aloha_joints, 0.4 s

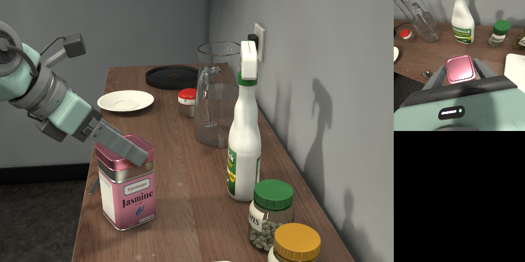R joints 4 -6 -15 35 -55 -26 -149, 447 -222 136, 33 -62 -71, -88 -47 0, 81. Torso joints 428. Base. Camera -197 -262 465, 90 -11 -43, -12 -99 0
[0.067, -0.107, -0.256, 0.612, -0.951, -0.448, -2.604, 0.73, 0.428, 0.000, 0.000, 0.000]

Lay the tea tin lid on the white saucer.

[0.078, -0.074, -0.238, 0.612, -0.908, -0.474, -2.708, 0.64, 0.426, 0.000, 0.000, 0.000]
